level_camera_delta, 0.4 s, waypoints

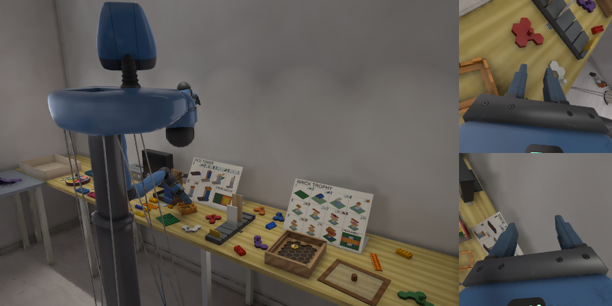R -225 247 1996, 16 60 79, 61 -69 40, 70. L -250 766 1707, 65 72 -25, -5 -30 -95, 32. Base. Camera 881, 0 26 96, 100 1 0

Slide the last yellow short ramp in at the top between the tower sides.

R502500497500500500500 L501500499500500500500 B460416516
